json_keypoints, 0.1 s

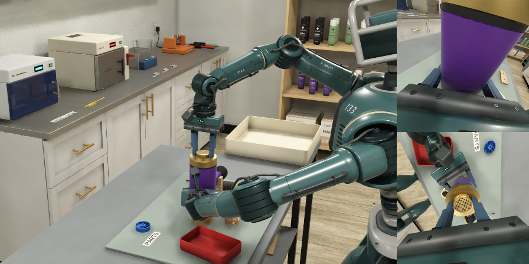R 527 15 1061, 0 0 -100, 100 -8 0, 42. L 530 2 925, 22 -94 -25, -98 -22 -1, 78. Base. Camera 143 1372 1622, 27 -90 -33, -96 -29 2
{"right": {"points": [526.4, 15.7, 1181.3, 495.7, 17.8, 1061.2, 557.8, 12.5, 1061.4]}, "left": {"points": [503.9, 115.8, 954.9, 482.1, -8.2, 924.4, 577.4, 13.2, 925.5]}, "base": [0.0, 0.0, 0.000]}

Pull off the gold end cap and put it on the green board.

{"right": {"points": [526.8, 15.6, 1190.3, 500.5, 17.3, 1070.3, 553.1, 13.0, 1070.3]}, "left": {"points": [504.7, 115.5, 951.1, 488.0, -7.4, 920.5, 573.5, 12.0, 921.4]}, "base": [-0.1, 0.0, 0.000]}
